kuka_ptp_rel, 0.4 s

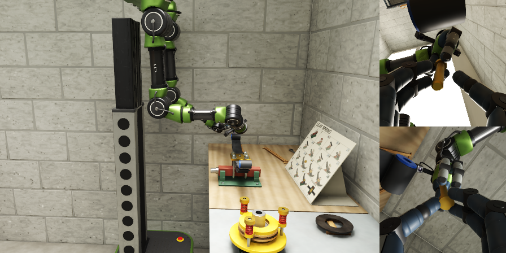R joints 7 -5 97 49 -76 -129, 458 -53 1077, -7 98 -18, -65 9 75, 8, tips 0 -11 144, 12 15 146, -12 14 147. L joints -3 -4 69 131 -63 129, 456 -9 1075, 2 -99 17, 95 7 31, 25, tips 0 22 145, 12 -21 147, -12 -20 146. Torso joints 830. Base. Camera 307 -1636 1435, -5 97 -23, 100 6 1

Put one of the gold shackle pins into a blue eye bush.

R: PTP_REL {A1 0.68, A2 0.20, A3 -0.01, A4 0.10, A5 -0.64, A6 -0.30}
R: GRIP(0.0)
R: SET_index({index_x 0.0, index_y 0.0, index_z -1.0})
L: PTP_REL {A1 0.69, A2 -0.06, A3 -0.05, A4 -0.46, A5 -0.54, A6 0.36}
L: GRIP(25.4)
